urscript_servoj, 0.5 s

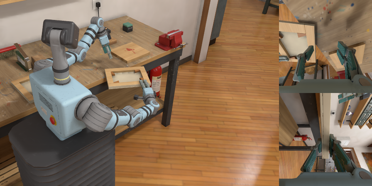R joints 48 -13 26 94 -49 -20, 606 108 10, 50 86 0, 0 0 100, 20. L joints 74 26 47 20 -109 -40, 569 399 109, 29 -9 -95, 40 92 3, 72. Torso joints 278. Camera -447 -918 1005, 57 57 -59, 73 -68 5
servoj([0.8457, -0.2337, 0.4494, 1.6426, -0.8577, -0.3439]) # right
rq_move(213) # right
servoj([1.2992, 0.4520, 0.8255, 0.3419, -1.8956, -0.6898]) # left
rq_move(102) # left
set_torso([0.278])

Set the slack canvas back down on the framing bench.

servoj([0.8377, -0.2353, 0.4616, 1.6476, -0.8604, -0.3386]) # right
rq_move(252) # right
servoj([1.3108, 0.2994, 0.8286, 0.3416, -1.8771, -0.6638]) # left
